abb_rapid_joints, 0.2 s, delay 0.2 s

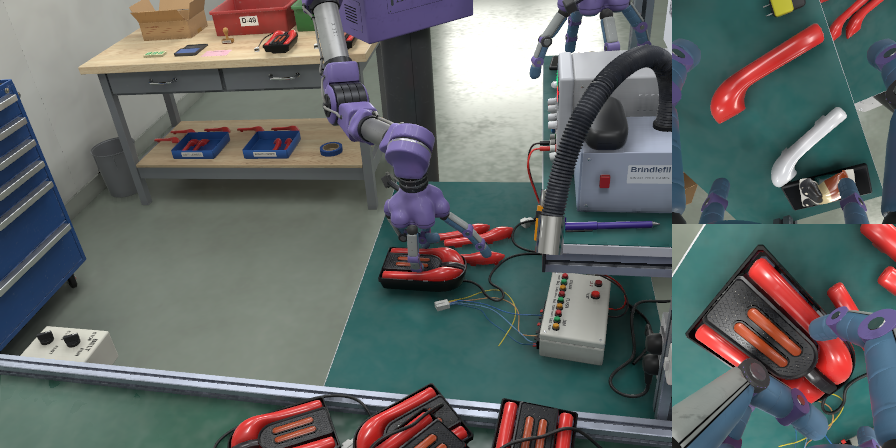R joints 37 12 64 57 -128 -9, 673 -365 71, -2 4 -100, 65 76 1, 86, tips 0 34 122, 46 0 177, 0 140 161, -36 0 178. L joints 79 -20 38 70 -164 161, 736 15 424, 0 0 -100, -36 -93 0, 195, tips 0 110 179, 110 0 179, 0 -110 179, -110 0 179. Camera 1726 -931 926, -80 29 -53, 41 90 -13
T_ROB_R: MoveAbsJ [36.7,11.7,63.6,57.3,-128.0,-8.6], vmax, fine, tool0;
T_ROB_R: g_MoveTo 86.0;
T_ROB_R: Set_thumb [0.0,34.1,122.0];
T_ROB_R: Set_index [46.0,0.3,177.4];
T_ROB_R: Set_middle [0.1,139.7,160.7];
T_ROB_R: Set_ring [-35.7,0.0,177.5];
T_ROB_L: MoveAbsJ [79.0,-20.2,38.4,69.9,-163.9,161.0], vmax, fine, tool0;
T_ROB_L: g_MoveTo 195.4;
T_ROB_L: Set_thumb [0.0,109.8,178.8];
T_ROB_L: Set_index [109.9,0.0,178.8];
T_ROB_L: Set_middle [0.0,-109.9,178.8];
T_ROB_L: Set_ring [-109.9,0.0,178.8];

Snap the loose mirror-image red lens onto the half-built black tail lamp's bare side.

T_ROB_R: MoveAbsJ [36.3,11.4,63.4,55.5,-126.9,-9.1], vmax, fine, tool0;
T_ROB_R: g_MoveTo 85.8;
T_ROB_R: Set_thumb [0.0,34.0,122.1];
T_ROB_R: Set_index [40.7,0.3,179.4];
T_ROB_R: Set_middle [0.0,139.9,160.5];
T_ROB_R: Set_ring [-51.3,1.9,181.4];
T_ROB_L: MoveAbsJ [79.3,-20.2,37.7,68.7,-162.5,159.7], vmax, fine, tool0;
